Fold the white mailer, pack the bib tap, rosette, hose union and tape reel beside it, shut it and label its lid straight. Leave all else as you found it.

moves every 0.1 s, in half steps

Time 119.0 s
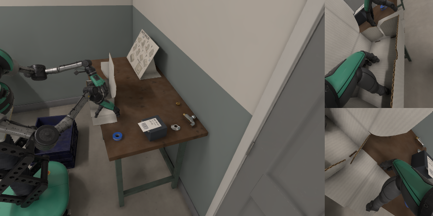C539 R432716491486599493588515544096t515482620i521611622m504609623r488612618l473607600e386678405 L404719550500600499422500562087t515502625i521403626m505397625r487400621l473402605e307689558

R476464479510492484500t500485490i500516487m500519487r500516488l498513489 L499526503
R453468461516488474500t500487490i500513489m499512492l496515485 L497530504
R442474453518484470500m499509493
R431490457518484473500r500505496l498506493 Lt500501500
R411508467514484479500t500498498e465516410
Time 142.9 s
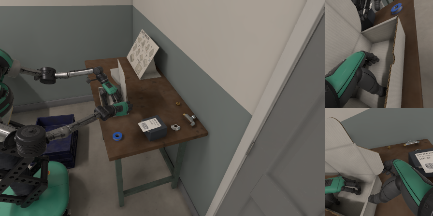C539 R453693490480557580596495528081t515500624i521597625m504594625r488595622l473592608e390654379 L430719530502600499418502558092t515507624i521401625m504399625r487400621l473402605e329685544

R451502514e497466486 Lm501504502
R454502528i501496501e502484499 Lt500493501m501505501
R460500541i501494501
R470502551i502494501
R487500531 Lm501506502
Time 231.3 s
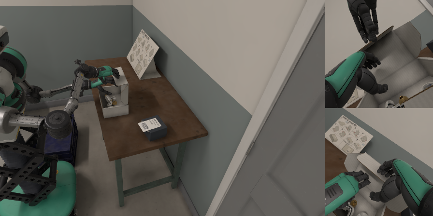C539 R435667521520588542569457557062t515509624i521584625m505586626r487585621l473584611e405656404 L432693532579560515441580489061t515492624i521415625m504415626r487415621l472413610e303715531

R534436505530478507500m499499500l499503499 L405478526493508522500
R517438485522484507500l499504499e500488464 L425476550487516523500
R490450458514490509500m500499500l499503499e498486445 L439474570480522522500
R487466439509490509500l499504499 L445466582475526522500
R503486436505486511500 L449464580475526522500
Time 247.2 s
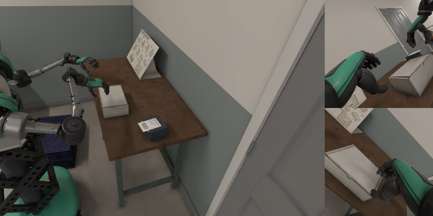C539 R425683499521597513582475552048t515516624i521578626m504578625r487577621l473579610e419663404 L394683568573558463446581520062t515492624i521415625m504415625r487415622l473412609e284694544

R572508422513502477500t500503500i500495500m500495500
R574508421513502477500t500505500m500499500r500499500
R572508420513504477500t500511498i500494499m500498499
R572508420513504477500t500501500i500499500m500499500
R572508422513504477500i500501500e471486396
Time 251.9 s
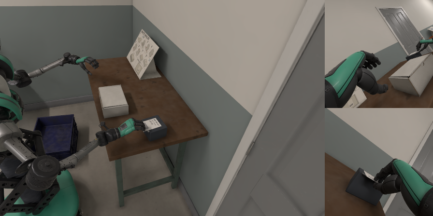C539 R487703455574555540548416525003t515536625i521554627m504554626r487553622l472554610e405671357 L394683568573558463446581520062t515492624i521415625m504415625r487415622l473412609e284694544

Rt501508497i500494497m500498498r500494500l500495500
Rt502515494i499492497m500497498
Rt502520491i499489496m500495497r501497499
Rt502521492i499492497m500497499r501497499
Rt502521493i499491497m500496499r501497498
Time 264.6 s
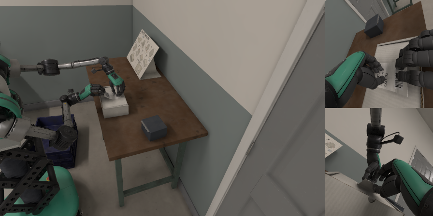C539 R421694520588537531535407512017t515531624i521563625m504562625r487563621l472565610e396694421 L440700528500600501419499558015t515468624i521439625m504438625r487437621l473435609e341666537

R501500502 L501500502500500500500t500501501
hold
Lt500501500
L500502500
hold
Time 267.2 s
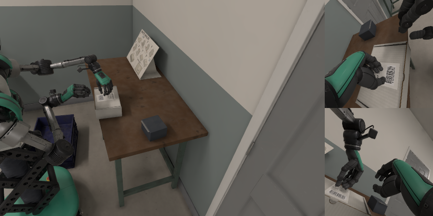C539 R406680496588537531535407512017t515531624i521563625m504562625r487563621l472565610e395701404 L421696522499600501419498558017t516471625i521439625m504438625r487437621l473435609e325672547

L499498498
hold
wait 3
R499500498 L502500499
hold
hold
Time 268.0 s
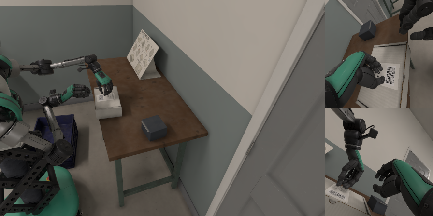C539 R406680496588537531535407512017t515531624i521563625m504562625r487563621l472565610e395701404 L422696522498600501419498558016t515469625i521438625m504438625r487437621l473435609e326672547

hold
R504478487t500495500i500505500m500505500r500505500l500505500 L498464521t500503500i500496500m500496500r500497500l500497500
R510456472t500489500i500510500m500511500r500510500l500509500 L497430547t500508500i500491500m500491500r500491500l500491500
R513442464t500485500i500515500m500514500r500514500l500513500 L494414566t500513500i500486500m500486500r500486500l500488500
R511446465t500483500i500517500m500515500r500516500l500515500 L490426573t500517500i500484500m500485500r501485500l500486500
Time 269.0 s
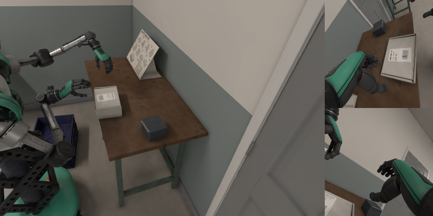C539 R408669489588537531535407513064t515507624i521585625m504586625r487587621l473588609e398699400 L416670553499600500419499558063t515492625i521414626m504414625r487413622l473412609e326658552

L494490523
hold
hold
hold
R476534515498500505500t500507500i500494500m500494500r500494500l500493500e463532510
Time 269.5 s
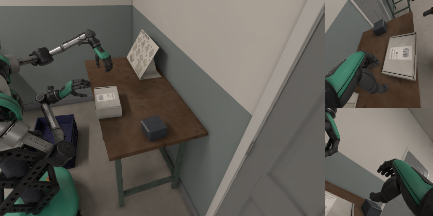C539 R408669489588537531535407512063t515508624i521585625m504586625r487587621l472588609e399698400 L416670554498600501419498558063t515493625i521414626m504414625r487413622l473412609e326656552

R452568529496498513500t500513500i500488500m500489500r500489500l500488500e439548522
R441590539495498516500t500513500i500488500m500488500r500488500l500488500e424556523
R451590541494498514500t500511500i500488500m500488500r500488500l500488500e429546519
R465596545494496514500t500509500i500489500m500488500r500488500l500488500e441534512
R477598548496494513500t500509500i500493500m500490500r500490500l500495500e462518513
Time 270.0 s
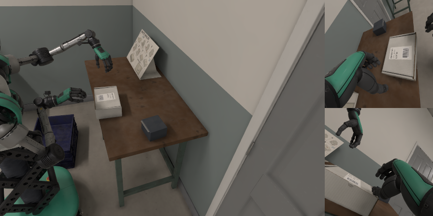C539 R397692500581550531546413518027t515525624i521566625m504567625r487567621l472568609e383709405 L416670554498600501419498558063t515493625i521414626m504414625r487413622l473412609e326656552

R493596553496492513500t500504500i500495500m500495500r500495500l500496500
R505592554495490512500t500503500m500497500r500497500 L500500500
R518572545496492509500t500501500i500499500e507496514
R529548530497494508500t501508498i500496499m501497499e518490509
R537524519t500501500i500499500m501500500e520490503
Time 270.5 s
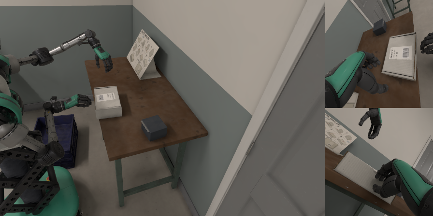C539 R400711510575557533552418523015t515532623i521562625m504562625r487563621l472566609e381710408 L416670554498600501419498558063t515493625i521414626m504414625r487413622l473412609e326656552

R538510512t500506498i500497499m500499499
R537502510t500498501i500501501m500501501
R536498509
R536500509m500503501
R536500509
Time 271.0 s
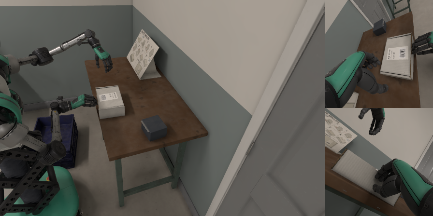C539 R408712513575557534552418523016t515531624i521562626m504560624r487563621l472565609e384708408 L415670554498600501419498558063t515493625i521414626m504414625r487413622l473412609e326656552

R534500509m500504501
R531500509m500505502
R521500505
Rm499505502
Rm499505501
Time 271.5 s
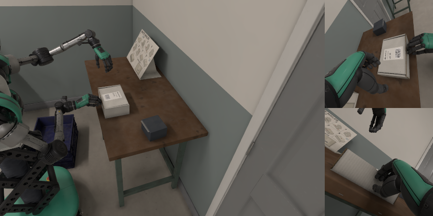C539 R413712514575557534553418523017t515531624i521562626m504563626r487563621l472565609e386707409 L416670554498600501419498558063t515493625i521414626m504414625r487413622l473412609e326656552

hold
R500498500
R482492491t500495500i500506500m500508501r500505500l500505500
R448478477t500490500i500511500m500514500r500510500l500510500e494506492
R429462462t500485500i500515500m501516499r500514500l500513500e491508487
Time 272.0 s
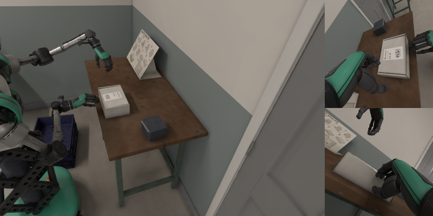C539 R409710512575557534553418523029t515526624i521568626m503572626r487568621l472570609e385708408 L416670554498600501419498558063t515493625i521414626m504414625r487413622l473412609e326656552

R436446459t500483500i500517500m501514499r500517500l500516500e494506485
R456432458t500486500i500513500m500509500r500513500l500513500e500502487
R471420456t500492500r500508500e508498489
R489410456e514492493
R504404460e519488497
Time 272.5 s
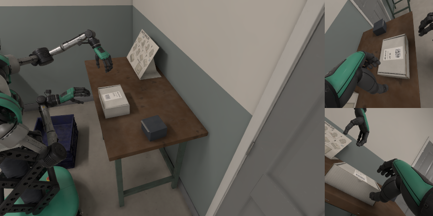C539 R399690501575557534552418523063t515508625i521585626m504586626r487586622l472588609e386708405 L416670554498600501419498558063t515493625i521414626m504414625r487413622l473412609e326656552

R509422469
R505458484
hold
hold
hold
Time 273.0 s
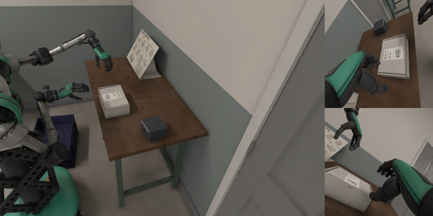C539 R400682498575557534552418523063t515508625i521586626m504586626r487586622l472588609e388706405 L416670554498600501419498558063t515493625i521414626m504414625r487413622l473412609e326656552

hold
hold
hold
hold
hold
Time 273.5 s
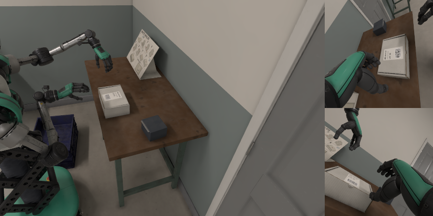C539 R400682498575557534552418523063t515508625i521586626m504586626r487586622l472588609e388706405 L416670554498600501419498558063t515493625i521414626m504414625r487413622l473412609e326656552

hold
hold
hold
hold
hold
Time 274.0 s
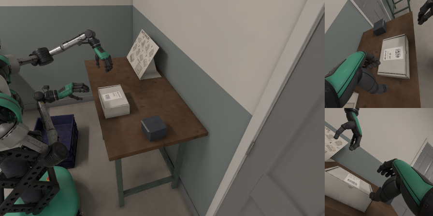C539 R400682498575557534552418523063t515508625i521586626m504586626r487586622l472588609e388706405 L416670554498600501419498558063t515493625i521414626m504414625r487413622l473412609e326656552

done
